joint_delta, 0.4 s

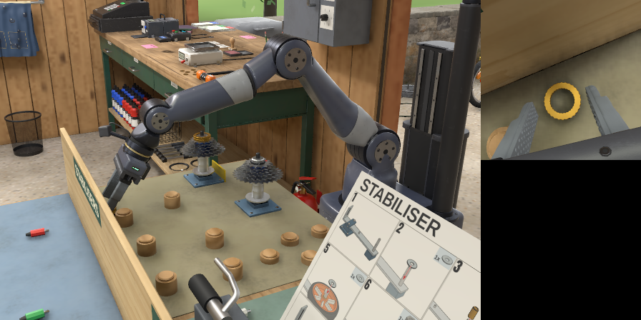R joints 7 50 54 0 42 0, 756 -91 914, 55 -7 -83, -13 -99 0, 57. Torso joints 403. Base. Camera 988 1044 1457, -42 -83 -37, -89 45 -1

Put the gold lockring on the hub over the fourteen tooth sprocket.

R499518494498484502500 B500500500
